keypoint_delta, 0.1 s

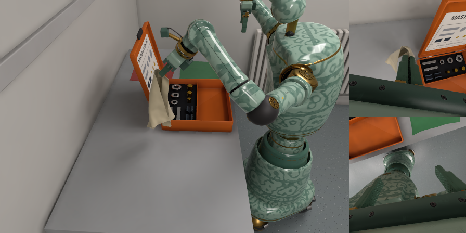R 321 495 1320, 0 100 0, 15 0 99, 110. L -51 477 845, -57 77 28, 45 1 89, 2. Base. Camera 861, -2 62 78, 100 2 0

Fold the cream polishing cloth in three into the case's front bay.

R500500500 L491501508498499497502499506 B497494510
